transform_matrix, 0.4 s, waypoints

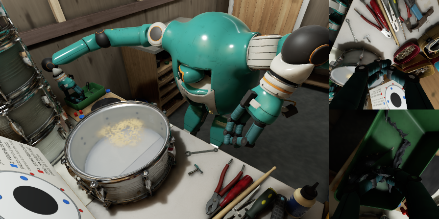R 433 -580 787, -19 21 -96, -65 71 28, 5, tips 0 -12 144, 12 10 146, -12 10 145. L 410 290 1029, 31 -26 -91, 74 67 6, 0, tips 0 -1 139, 12 7 141, -12 1 145. Base. Camera 718 377 1378, -55 -54 -64, -65 75 -7
right matrix: -0.735 -0.652 -0.187 0.433 -0.679 0.705 0.206 -0.580 -0.003 0.278 -0.961 0.787; gripper: 0.005; thumb: 0.000 -0.012 0.144; index: 0.012 0.010 0.146; middle: -0.012 0.010 0.145
left matrix: -0.598 0.738 0.312 0.410 0.694 0.671 -0.259 0.290 -0.401 0.062 -0.914 1.029; gripper: 0.000; thumb: 0.000 -0.001 0.139; index: 0.012 0.007 0.141; middle: -0.012 0.001 0.145
base: 0.000 0.000 0.000

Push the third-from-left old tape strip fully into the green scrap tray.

right matrix: -0.700 -0.698 -0.152 0.433 -0.714 0.683 0.152 -0.583 -0.002 0.214 -0.977 0.792; gripper: 0.009; thumb: 0.000 -0.014 0.144; index: 0.012 0.011 0.146; middle: -0.012 0.012 0.146
left matrix: -0.598 0.738 0.312 0.410 0.694 0.671 -0.259 0.290 -0.401 0.062 -0.914 1.028; thumb: 0.000 0.007 0.142; index: 0.012 -0.006 0.147; middle: -0.012 -0.007 0.148
